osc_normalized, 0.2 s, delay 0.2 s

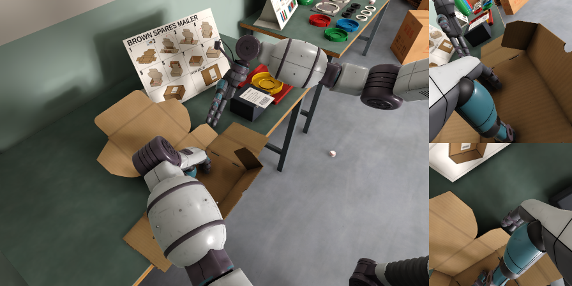R 752 -119 875, -17 90 -40, 37 -32 -87, 119, tips 21 -14 152, 30 130 153, 6 130 154. L 654 102 802, -4 -1 -100, -16 99 0, 93, tips 21 -2 154, 30 -113 155, 5 -118 153. Base. Camera 296 481 1540, 41 -54 -74, -80 -60 0

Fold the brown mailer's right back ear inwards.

[-0.012, 0.083, 0.012, 0.004, -0.006, 0.001, -1.00, 0.000, 0.000, 0.000, 0.000, 0.000, 0.000, 0.000, 0.000, 0.000, 0.000, 0.000, 0.000, 0.000, 0.000, 0.000, -0.62, 0.001, 0.007, -0.001, 0.000, -0.008, -0.001, 0.000, -0.006, 0.002, 0.000, 0.000, 0.000]
